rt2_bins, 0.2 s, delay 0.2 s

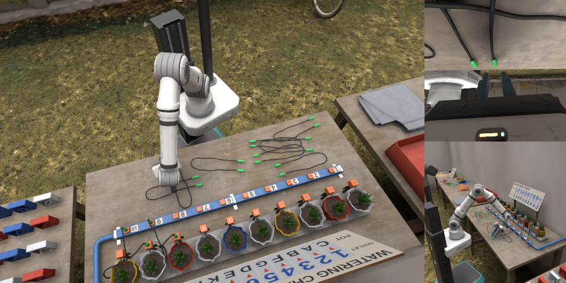R 271 -317 48, -70 13 -70, -17 -99 -1, 24. Base. Camera 802 -364 969, -45 26 -85, 56 83 -5

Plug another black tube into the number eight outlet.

0 128 128 120 128 128 128 200 128 128 128
